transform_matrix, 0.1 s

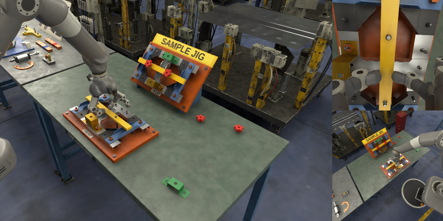R 586 -132 91, 4 -2 -100, 91 -41 5, 17, tips 0 -23 159, 30 101 174, 0 17 162, -30 95 176. Base. Camera -210 -727 812, 75 29 -60, 37 -93 1
matrix: 0.407 0.912 0.043 0.586 0.913 -0.407 -0.017 -0.132 0.002 0.046 -0.999 0.091; gripper: 0.017; thumb: 0.000 -0.023 0.159; index: 0.030 0.101 0.174; middle: 0.000 0.017 0.162; ring: -0.030 0.095 0.176
base: 0.000 0.000 0.000

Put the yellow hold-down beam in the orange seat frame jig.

matrix: 0.407 0.912 0.046 0.586 0.914 -0.406 -0.021 -0.131 0.000 0.051 -0.999 0.087; gripper: 0.002; thumb: 0.000 -0.007 0.149; index: 0.030 0.107 0.170; middle: 0.000 -0.008 0.145; ring: -0.030 0.094 0.176
